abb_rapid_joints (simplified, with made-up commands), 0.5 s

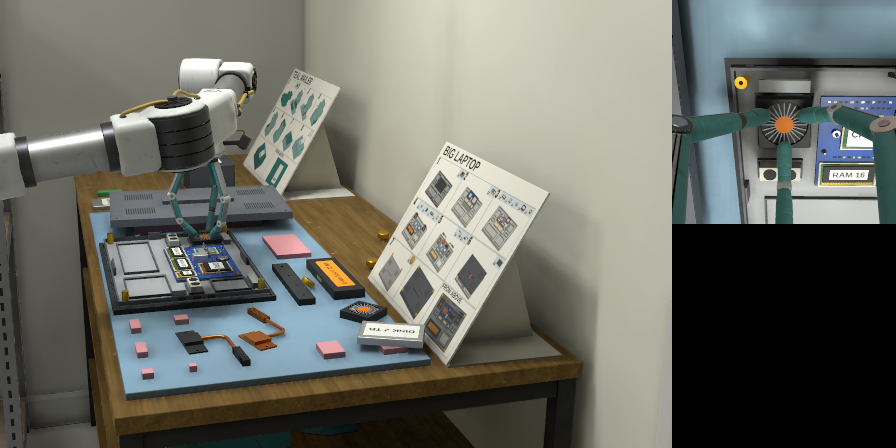R joints 113 8 -87 76 -84 96 10, 580 116 46, 0 0 -100, -52 -85 0, 32, tips 0 -22 199, 20 11 198, -19 11 198. Torso joints 162. Base. Camera 255 -1649 553, 31 91 -27, 95 -32 1
MoveAbsJ [112.6,8.0,-87.0,75.8,-83.9,95.6,9.7], v10, fine, tool0;
g_MoveTo 31.8;
Set_thumb [0.0,-22.1,198.6];
Set_index [19.8,11.1,198.2];
Set_middle [-19.1,11.4,198.2];
Set_torso [162.2];
Set_base [0.0,0.0,0.0];

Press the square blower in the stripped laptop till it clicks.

MoveAbsJ [112.8,7.9,-87.0,75.8,-83.7,96.2,9.7], v10, fine, tool0;
g_MoveTo 38.4;
Set_thumb [0.0,-26.1,199.7];
Set_index [22.6,13.2,199.4];
Set_middle [-22.1,12.4,199.4];
Set_torso [160.9];
Set_base [-0.4,0.0,0.0];
